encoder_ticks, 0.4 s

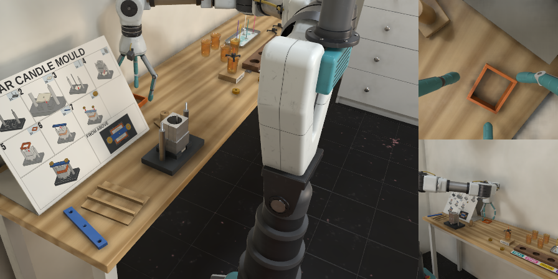R joints 83 45 -86 78 -96 86 -151, 608 -237 42, 0 0 -100, 100 7 0, 98, tips 0 -56 200, 48 28 200, -48 27 200. Torso joints 326. Base. Camera -131 678 718, 36 -72 -59, -87 -49 6
2995,2563,1072,2934,951,3025,325,98,0,-56,200,48,28,200,-48,27,200,326,0,0,2048

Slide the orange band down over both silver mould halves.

2970,2560,1067,2929,936,2992,325,98,0,-56,200,47,27,200,-47,27,200,326,0,0,2048
